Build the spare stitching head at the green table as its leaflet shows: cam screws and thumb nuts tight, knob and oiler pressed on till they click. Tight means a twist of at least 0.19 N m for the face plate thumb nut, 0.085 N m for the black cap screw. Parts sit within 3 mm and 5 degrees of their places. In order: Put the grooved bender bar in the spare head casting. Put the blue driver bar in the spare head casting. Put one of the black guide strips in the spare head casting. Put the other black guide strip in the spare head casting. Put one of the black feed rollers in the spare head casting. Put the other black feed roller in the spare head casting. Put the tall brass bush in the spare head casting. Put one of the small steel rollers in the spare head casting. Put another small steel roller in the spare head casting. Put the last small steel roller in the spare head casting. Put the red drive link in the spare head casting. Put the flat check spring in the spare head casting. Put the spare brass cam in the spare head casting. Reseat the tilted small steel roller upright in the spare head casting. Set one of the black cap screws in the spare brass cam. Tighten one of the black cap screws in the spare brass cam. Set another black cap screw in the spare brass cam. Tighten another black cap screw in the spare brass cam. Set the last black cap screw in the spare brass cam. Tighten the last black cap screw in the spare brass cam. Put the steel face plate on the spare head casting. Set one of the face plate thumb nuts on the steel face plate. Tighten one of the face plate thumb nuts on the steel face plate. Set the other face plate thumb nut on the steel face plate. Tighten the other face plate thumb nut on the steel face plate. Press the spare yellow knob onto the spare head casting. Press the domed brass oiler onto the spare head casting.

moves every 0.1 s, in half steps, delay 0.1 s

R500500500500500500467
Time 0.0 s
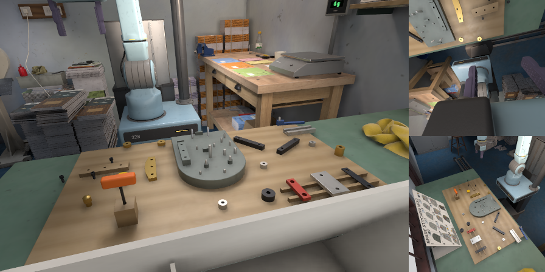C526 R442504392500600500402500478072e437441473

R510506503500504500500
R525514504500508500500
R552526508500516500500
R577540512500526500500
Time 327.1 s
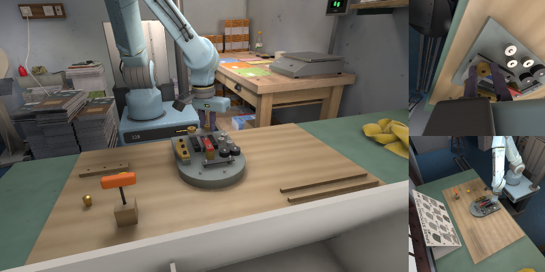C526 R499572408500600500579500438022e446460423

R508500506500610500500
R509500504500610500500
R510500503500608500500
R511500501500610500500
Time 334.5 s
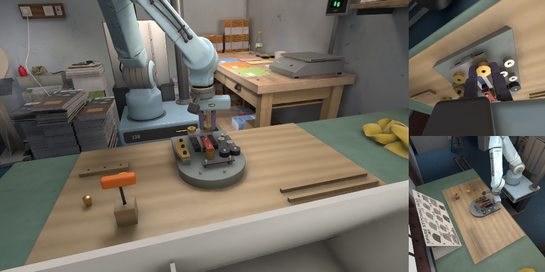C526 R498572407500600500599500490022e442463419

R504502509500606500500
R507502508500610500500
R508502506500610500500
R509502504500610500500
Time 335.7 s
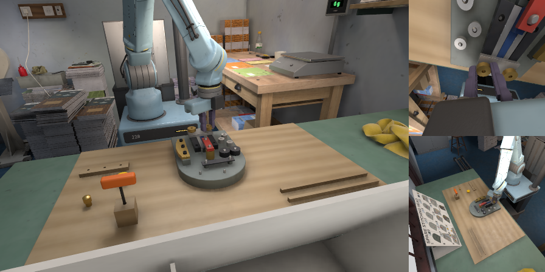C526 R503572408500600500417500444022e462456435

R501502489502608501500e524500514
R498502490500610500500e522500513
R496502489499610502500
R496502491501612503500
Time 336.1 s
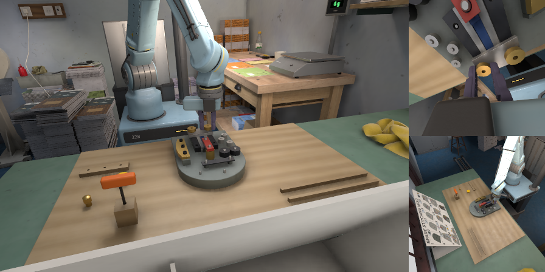C526 R503572406500600500403500522022e467456438

R493502492502614501500
R490500493500606500500
R491500496500588500500
R494500499500564500500
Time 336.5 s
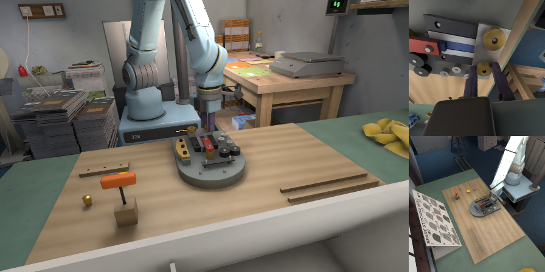C526 R502572404500600501450499587024e472456442

R496500498500534500500
hold
hold
R498500499499518502500
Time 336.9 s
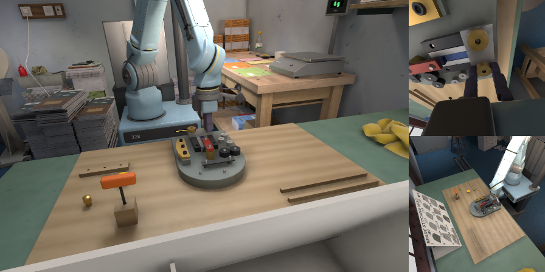C526 R501572404500600501477499597023e474456443

R497500501499536502500
R497500501500542500500
R496500500500538500500
R497500501500524500500
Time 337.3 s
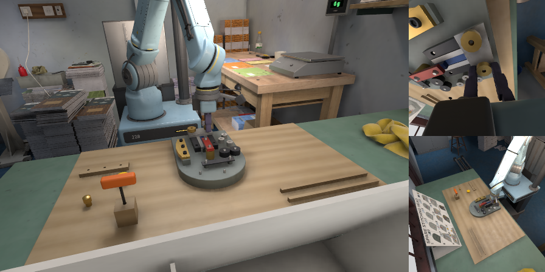C526 R501572403499600500497500600024e475456445

hold
hold
R500500500500500500510
R500500500500500500506
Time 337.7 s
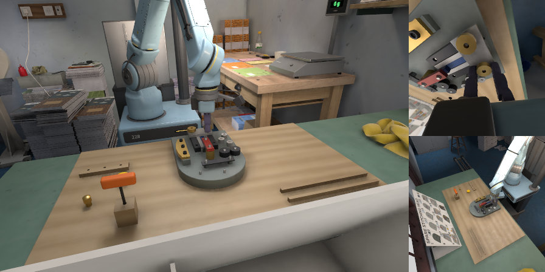C526 R501572403499600500507500600024e476456446

hold
hold
hold
hold
R500490500500500500507
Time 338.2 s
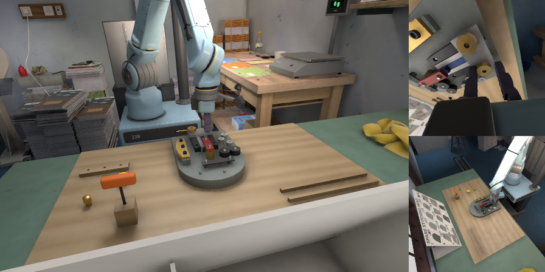C526 R501572403499600500507500600030e476456446

R496480496
R481472484
R462472465
R439482443500502500500
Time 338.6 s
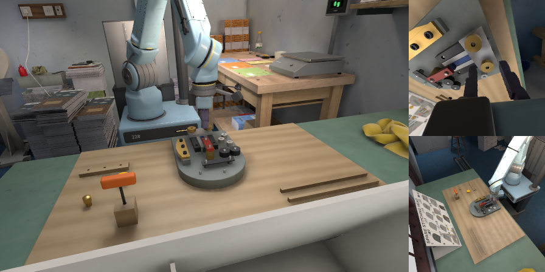C526 R498567401499600500507500600037e473454447

R421494429500504500500
R415504424
R413508423500502500500
R413512423500504500500
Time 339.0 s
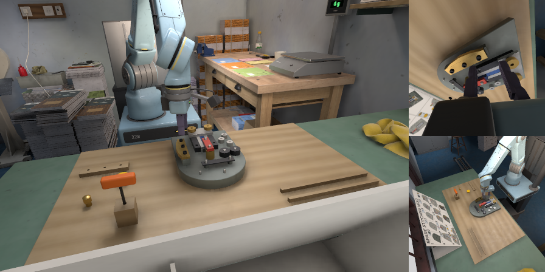C526 R481566386499600500509500600037e467455440

R415516424e462522441
R415516424500502500500
R413516423500502500500
R420518427
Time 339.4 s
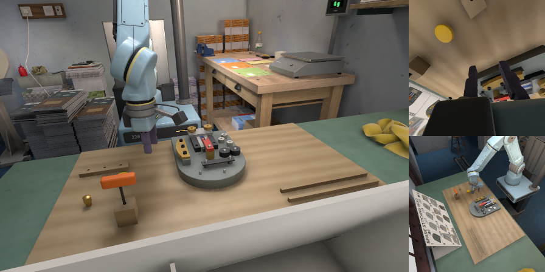C526 R462570369500600501511499599037e459460427

R428520435500502500500
R451518455
R475514479497502501500
R493508492
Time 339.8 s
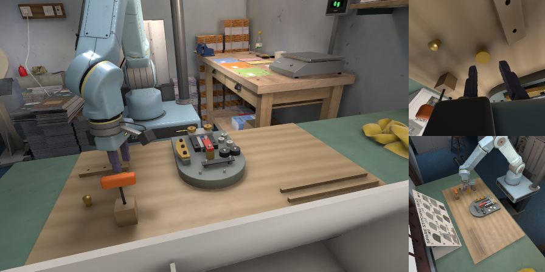C526 R449574357500600501512499599037e452466416

R496504498
hold
hold
R503512499
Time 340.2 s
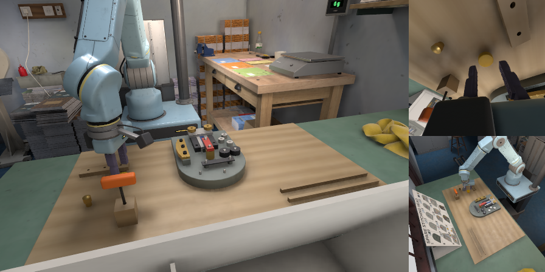C526 R448574357500600500513500599037e452467415

R503526499
R502532501
R500530500
R500524500
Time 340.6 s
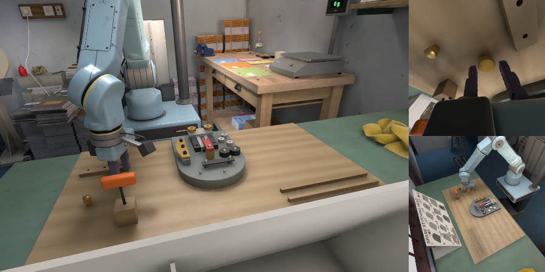C526 R449580357500600500513500599037e452469413

R499516502
R501506503
hold
hold
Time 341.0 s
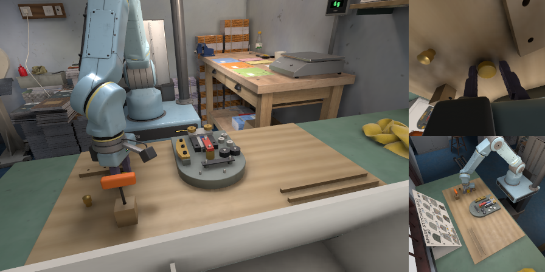C526 R449583357500600500513500599037e453471411

hold
R500500500501500498463
hold
R498500499500500500500
R500500500
